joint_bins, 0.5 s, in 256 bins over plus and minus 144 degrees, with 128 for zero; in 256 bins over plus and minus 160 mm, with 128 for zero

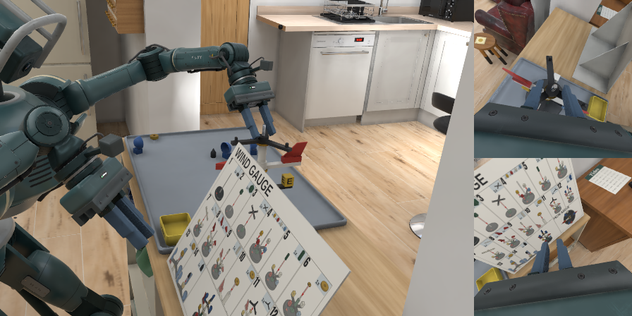R joints 141 82 -106 133 -98 90 58, 403 -341 1045, 66 -12 -74, -17 -98 0, 16. L joints 110 37 -92 78 -66 62 -15, 603 107 1050, 39 -55 -74, -82 -57 0, 38. Torso joints 267. Base. Camera 541 -933 1450, 0 91 -41, 100 2 4

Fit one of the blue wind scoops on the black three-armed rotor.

128 128 128 128 128 128 128 37 135 136 122 140 119 125 149 81 128 128 128 128
